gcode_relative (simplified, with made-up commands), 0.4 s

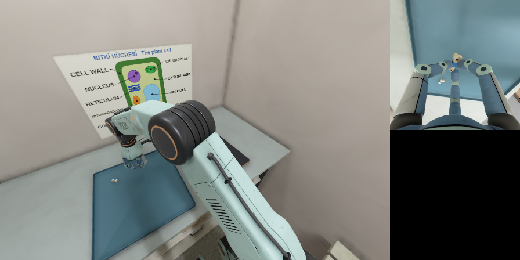R 544 185 89, 0 -1 -100, -94 35 0, 12, tips 0 -15 146, 11 7 146, -12 7 146. Base. Camera 52 165 646, 65 -41 -64, -53 -85 0

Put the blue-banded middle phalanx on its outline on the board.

G91 G1 X7.9 Y-111.5 Z0.8 A-0.3 B0.2 C-20.7 S0.0
